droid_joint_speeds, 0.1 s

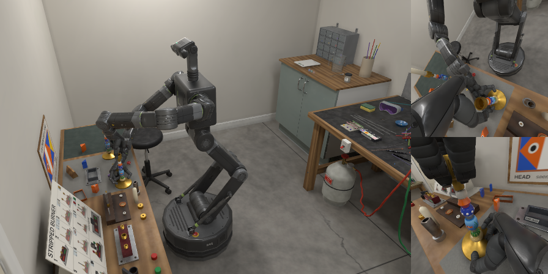R joints 58 0 -80 65 -124 27 -120, 485 239 865, -24 68 -69, 94 34 1, 36, tips 15 12 112, 15 83 113, 6 43 74, -10 40 66, -22 39 60. L joints 112 41 -116 81 126 -80 -88, 483 242 1035, 15 28 -95, 48 82 32, 38, tips 15 -20 125, 24 -73 125, 6 -75 125, -10 -41 61, -21 -39 56. Torso joints 326. Base. Camera 522 1670 1943, -29 -81 -51, -94 34 -1

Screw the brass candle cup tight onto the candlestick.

[0.01, 0.01, 0.01, 0.03, -0.02, 0.02, 0.02, 0.60, 0.000, 0.000, 0.000, 0.000, 0.000, 0.000, 0.000, 0.000, 0.000, 0.000, 0.000, 0.000, 0.000, 0.000, 0.000, 0.34, 0.13, -0.39, 0.33, -0.17, 0.73, 2.07, 0.61, 0.000, 0.000, 0.000, 0.000, 0.000, 0.000, 0.000, 0.000, 0.000, 0.000, -0.005, 0.011, -0.004, 0.001, 0.013, -0.007, 0.000, 0.000, 0.00]
